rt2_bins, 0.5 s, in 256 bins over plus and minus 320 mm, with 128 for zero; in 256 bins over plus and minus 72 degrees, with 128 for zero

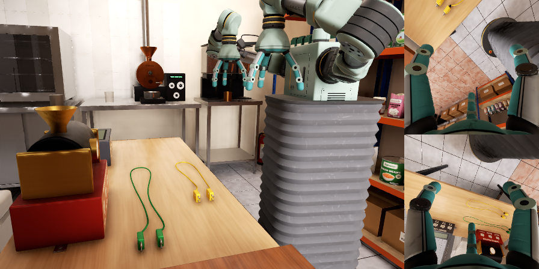R 378 -59 1171, 0 0 -100, 0 100 0, 124, tips 0 -71 150, 62 36 149, -59 35 150. L 332 308 1177, 0 0 -100, 0 -100 0, 142, tips 0 82 147, 71 -41 147, -71 -41 147. Base. Camera 611 1072 1209, -11 -97 -22, -99 11 1

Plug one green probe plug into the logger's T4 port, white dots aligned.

0 128 128 128 128 128 128 177 128 146 126 124 126 127 139 121 127 128 128 128 128 128 128 0 128 128 128 128 128 128 128 128 128 128 128 128
